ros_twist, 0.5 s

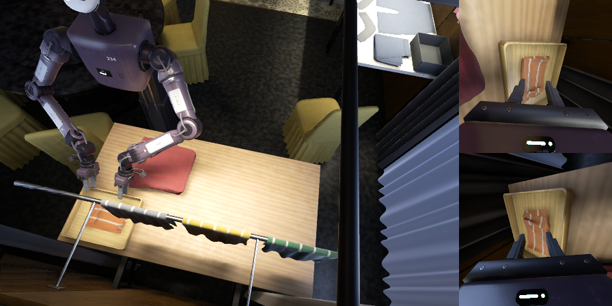R 538 -106 943, 64 7 -77, -77 0 -64, 42. L 538 66 944, 64 -10 -76, 77 0 64, 42. Base. Camera 852 627 2265, -45 -6 -89, -21 98 4

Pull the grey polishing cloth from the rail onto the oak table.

right_twist: {linear: {x: -0.001, y: 0.005, z: 0.001}, angular: {x: -0.01, y: 0.00, z: 0.00}}
right_gripper: {position: 0.042}
left_twist: {linear: {x: -0.001, y: 0.005, z: 0.000}, angular: {x: -0.01, y: 0.00, z: 0.00}}
left_gripper: {position: 0.042}
cmd_vel: {linear: {x: -0.034, y: 0.188}, angular: {z: 0.007}}
